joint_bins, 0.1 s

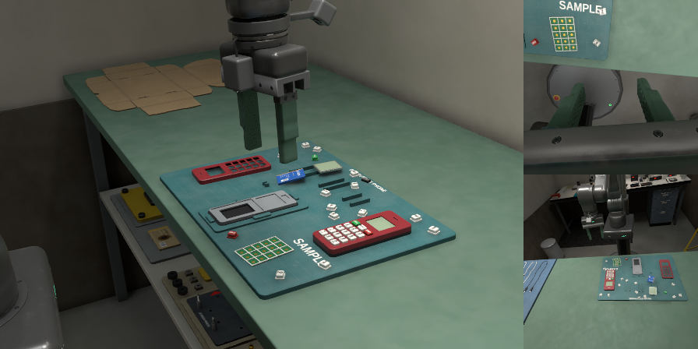R joints -1 20 101 -3 59 -13, 449 -67 212, 1 -4 -100, 28 -96 4, 60. Torso joints 455. Base. Camera 197 -777 507, 29 87 -40, 94 -35 -6

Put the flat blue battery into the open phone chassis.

115 133 126 125 124 128 120 128 128 128 128
